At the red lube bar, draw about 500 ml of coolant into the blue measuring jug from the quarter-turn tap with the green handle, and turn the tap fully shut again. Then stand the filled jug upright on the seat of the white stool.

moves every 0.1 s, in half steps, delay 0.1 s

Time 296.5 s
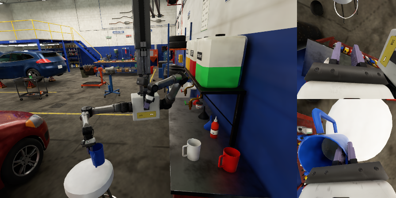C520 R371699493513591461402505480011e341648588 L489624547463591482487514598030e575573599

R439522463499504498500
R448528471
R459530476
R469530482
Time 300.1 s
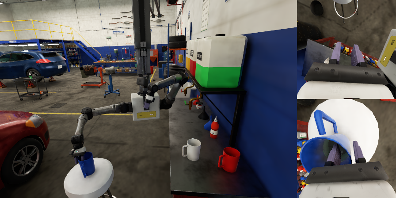C520 R356711485511591460402505482036e343650582 L489624547463591482487514598030e575573599

hold
R500496500
R501490502
R499470506
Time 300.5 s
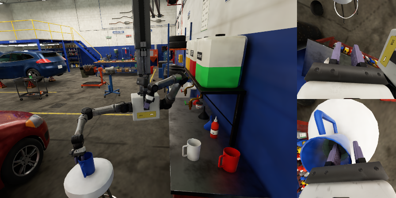C520 R356710485511591460402505482036e343650583 L489624547463591482487514598030e575573599

R496450509
R493434519
R492428531
R486428549
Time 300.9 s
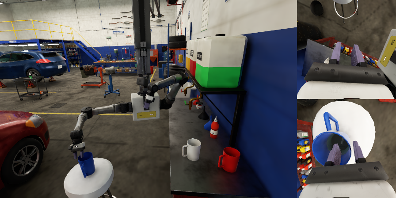C520 R355698489511591460402505482036e341649589 L489624547463591482487514598030e575573599

R481430560
R480434562
R482438561
R487454546
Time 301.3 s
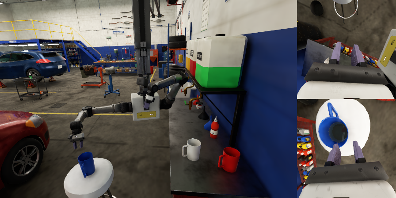C520 R351684502511591460402505483036e337652601 L489624547463591482487514598030e575573599

R493474526
R496490509
R499496503
hold
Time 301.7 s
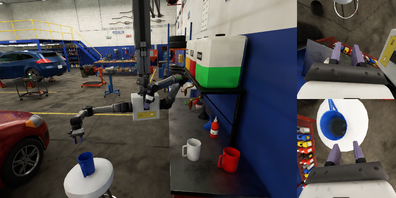C520 R350680505511591460402505482036e336653604 L489624547463591482487514598030e575573599

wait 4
R502502499
hold
hold
hold
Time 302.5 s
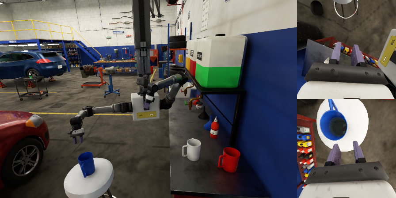C520 R350680505511591460402505482036e336653604 L489624547463591482487514598030e575573599

hold
hold
hold
hold
